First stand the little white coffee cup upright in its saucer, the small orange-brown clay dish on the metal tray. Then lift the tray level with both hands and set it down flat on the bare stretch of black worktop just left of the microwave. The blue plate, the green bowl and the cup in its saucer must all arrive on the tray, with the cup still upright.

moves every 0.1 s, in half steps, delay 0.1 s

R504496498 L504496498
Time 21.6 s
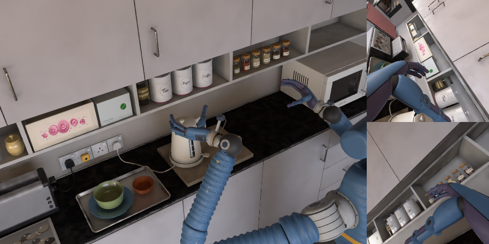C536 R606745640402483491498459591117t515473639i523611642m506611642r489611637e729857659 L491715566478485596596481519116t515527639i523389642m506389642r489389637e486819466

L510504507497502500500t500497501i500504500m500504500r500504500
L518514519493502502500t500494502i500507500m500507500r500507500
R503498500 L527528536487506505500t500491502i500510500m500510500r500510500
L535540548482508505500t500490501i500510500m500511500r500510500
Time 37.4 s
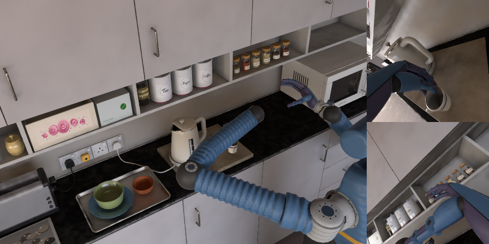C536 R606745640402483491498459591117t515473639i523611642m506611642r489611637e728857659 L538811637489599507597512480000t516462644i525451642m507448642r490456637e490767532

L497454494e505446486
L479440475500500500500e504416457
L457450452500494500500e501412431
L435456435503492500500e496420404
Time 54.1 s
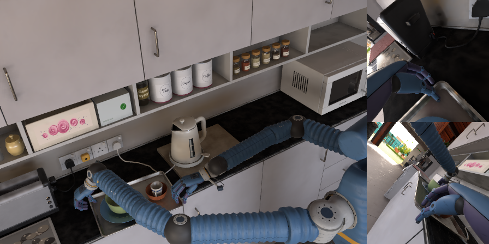C536 R476834562453586481418449473025t515522644i523562642m506562642r490563637e626795642 L369833563508597522596487526027t515480645i523438642m506438642r490437637e481777474

Rt500505500i500495500m500495500r500495500 Lt500496500i500505500m500505500r500504500
Ri500495500m500495500r500495500 Lt500496500i500505500m500505500r500504500
Rt500504500i500495500m500495500r500500499 Lt500496500i500505500m500505500r500504500
Rt500504500i500495500m500500499r500501499 Lt500496500i500505500m500504501r500504500
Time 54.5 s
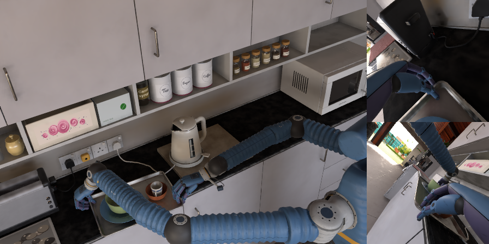C536 R476834562453586481418449473012t515528644i523554642m506555642r490558638e626794642 L369833563508597522596486526015t515475645i523445642m506446642r490443637e481777474

Ri500494500m500501500 Lt500496500i500501500m500504501r500504500
Rt501500500i500498499m500498499 Lt499496499m500505500r500504500
Rt501511499i498493496m500494498r500499500 Lt499496499m500505500r500504500
Rt502523498i497487493m500491497r500497499 Lt500495500i499506498m500501499r500506500
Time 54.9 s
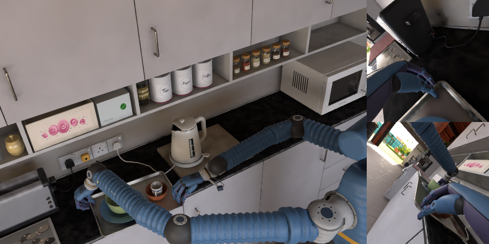C536 R476834562453586481418449473010t515530644i524553643m506556642r490559637e626794642 L369833563508597522596486526009t515472644i523446643m506451642r490448637e481777474

Rt502530496i497483492m500490496 Lt501484499i498512495m500503497r500506500
R499496499r500496499 L509498502t502473497i497517492m500506495
R494496495t503528495i496482492m499489495 L513496504t502470496i496517492m500507496r500504498
Ri496483492 Lt502470496i496520492m499510496r500505497
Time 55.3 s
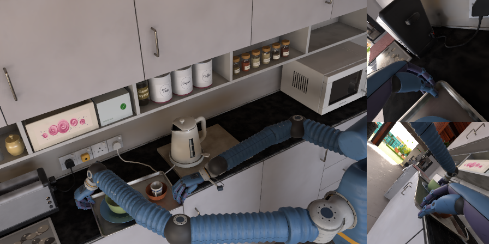C536 R476834562453586481418449473005t514533645i524552642m507554642r490558637e626795642 L369833563508597522596486526005t515469644i524447642m506451641r490452638e481777474

Rt503530495m499491496 Li495524490m499512495r500506497
hold
Li496522490r501507496
L507496501
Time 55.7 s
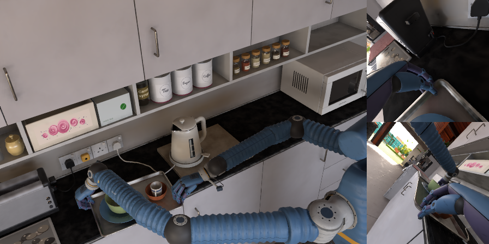C536 R475834561453586481418449473006t514532645i524551642m506553642r489557637e626795641 L370833564508597522596486526001t516465644i521447644m506452642r489452638e481777473

R500490497501500499500 L507488501
R500478497504500498500 L507478501501500501500
R500466497 L507466501504500501500
R501458496e491464489 L508456500t499475496i495523489
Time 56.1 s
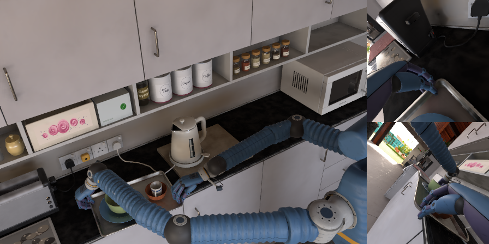C536 R475833561453587483418450472006t514531645i524550642m506553642r489556637e625791641 L370832564509597523595485526001t517465644i524446644m506452643r490452638e481777473

R503464497e491470489 L508460500
Li494522489
R501490499
Rt505531495i496486493 L504490501
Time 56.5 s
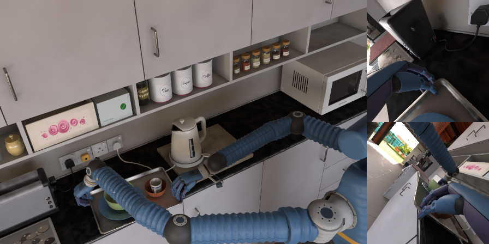C536 R475828561453587483418450472006t514531645i524550642m506553642r489556637e625788641 L370827564509597524595485526001t518465644i528446644m506453642r490452638e481775473

Lt497475496i492523489m499510495
R504488496 L508484500500502503500i492524488
R508478494 L514474499i493525487
R514466494 L520462499
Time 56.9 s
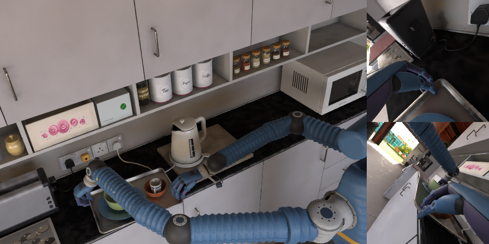C536 R475828561453587483418450472006t514531645i522551642m506553642r489556637e625788641 L370828564509597524595485526000t516464644i521446644m506452643r490452638e482775473

R524456495500502500500 L528454499
R536454493 L541450500499502501500
R552452488500502500500 L557450500500504500500
R566454484500504500500 L571452500e507496463
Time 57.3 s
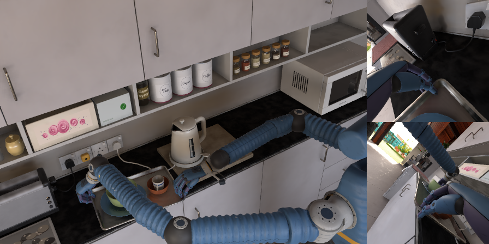C536 R479822560453587483418450473006t514531645i522551642m506553642r489556637e628786643 L374822564508597523596486525000t516464644i520447644m506452643r490452638e482774468

R581458485 L585458499500504500500e509500454
R594462486500504500500e538502532 L599458501e509502451
R604468493e547504538 L609466505499504501500t497476496m500511494e511508453
R610470498500502500500e554500541 L616466509
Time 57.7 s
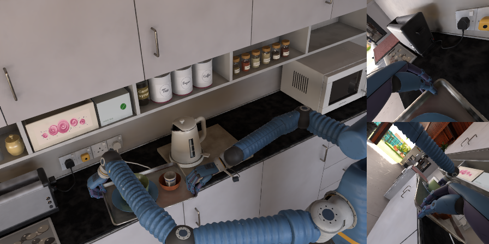C536 R498815558453587484417450475006t514531645i522551642m506553642r489556637e639787653 L393814564509597523596486523000t516464644i520447644m506452643r490452638e485775455

R614476509e564498545 L620472515
R613478522e573494548 L617476520501500499500
R610478533500498500500e583488549 L614476526501498499500
R609482540500496500500e590488547 L615480529500496500500
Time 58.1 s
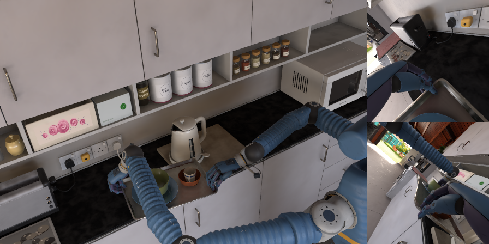C536 R518812560452586485417450476006t514531645i522551642m506553642r489556637e651787661 L413811567509597523597486522000t516464644i520447644m507452643r490452637e486776449

R607482546499494499500e598480544 L612480532500496500500t496476496
R606484551500494497500 L609480532500496500500
R603486553501494499500 L608482533500496500500
R603488556500494500500e613478533 L608488533500494500500
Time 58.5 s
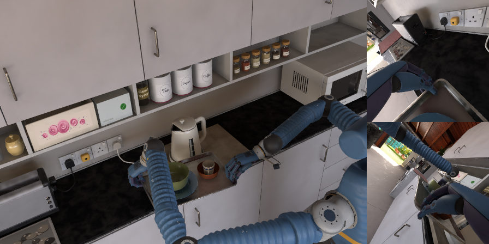C536 R543810570453587483418450472006t514531645i522551642m506553642r489556637e679784673 L437809574508597524596486526000t516464644i520447644m507452643r490452637e486775448

R600486559500494500500e622466530 L606486538500494500500e491486530
R600486562500494497500 L605484539499494499500e492480539
R598484562501494499500 L605480539500496500500t495476496m498512494r500506497e492478541
R598486562500494500500 L605486539500494500500e492476547
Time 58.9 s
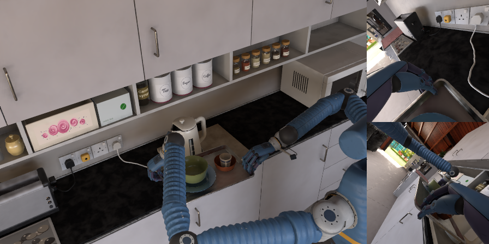C536 R563809583454587481419450469006t514531645i522551642m506553642r489556637e706777678 L458808582507597524594485530000t516464644i520447644m507452643r490452637e485772454

R596488564499494499500 L604488541500494500500
R595488568499494499500 L602486545499494501500t495476496i499522489
R594486569500494500500 L600486548499496501500
R594486569500494500500t503531495i498486494 L601488549500496500500e495466577
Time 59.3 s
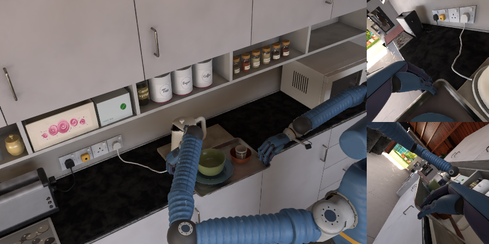C536 R583808597455587479421450466006t515531645i522551642m506553642r489556637e736769677 L478807591506597524593486534000t515465644i523446644m505452643r489452638e483768465

R592488571500494500500 L601486552500496500500i496521489m501510494
R591488572 L599486555500496500500
R588492575500496500500 L596492564
R586492578e603566467 L592492571499500501500e505466605
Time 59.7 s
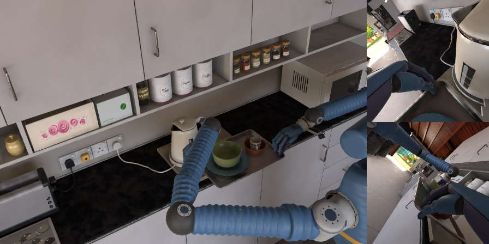C536 R602807611455586477422450463006t514531645i523550642m506553642r489556637e762778671 L497806602506597525592485537001t516465644i526446644m507453643r489452638e483762482

R583492581e597550462 L590492577e511464613
R579494583e589542459 L586490581e515468617
R576496583e577536460 L580496587e525454621
R572498585500502500500 L576496591m498511493e534444617
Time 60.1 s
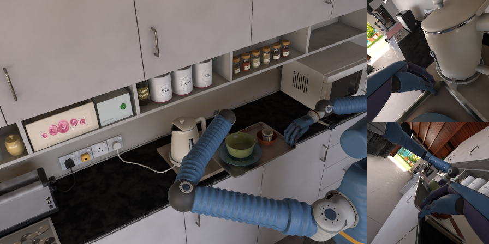C536 R619808628455586477422450462006t514531645i523550642m506553642r489556637e782787662 L514807618506597524591485538001t516465644i526446644m507452643r489452638e486754504

R569500585 L574498594501504501500e536460617
R566500585501504499500 L571500595501506501500e538476616
R563504582 L569504596e541488619
R560502582501504499500 L567502596500506503500e546490618
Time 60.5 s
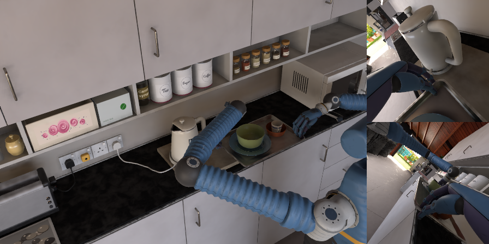C536 R633810646455587478421450464006t514531645i523550643m506553642r489556637e795790653 L528809638506597524592485536001t515465644i526446644m505453643r489452638e493748526

R560502582500504500500 L565502598e547494611
R559506581500504500500 L564506596501506501500i493523488m501511494e552500610
R557506582500504500500 L564506596e557504609
R556508581501504499500 L562508595501506501500e561508608
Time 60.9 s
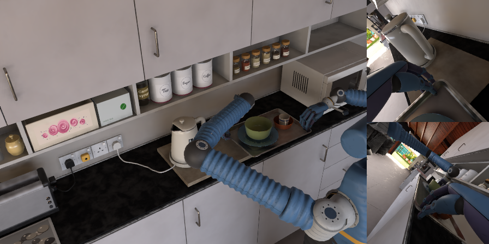C536 R645812661455586478421450465006t514531645i523550643m506553642r489556637e802791648 L539811655507597523593485534001t515465644i526446644m505453643r489452638e500747543

R556510581501504499500 L562512595e564512605
R554514580501504499500 L561514594503504503500e565514598
R550520576 L556520587503504503500e565520592
R544528567501504501500 L550528576501504501500e563524585
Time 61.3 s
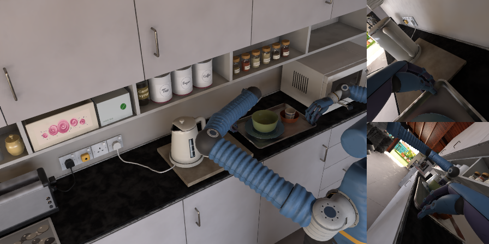C536 R657816679454587479420450467006t514531645i523550643m506553642r489556637e806792644 L551815676507597523594485532001t515465644i525446644m507452643r489452638e512749562

R534534558 L540534563
R525538544501500499500 L530538547t497475496i493524488
R510540525503500497500 L518542525
R500536508505500494500 L509540508i494527486
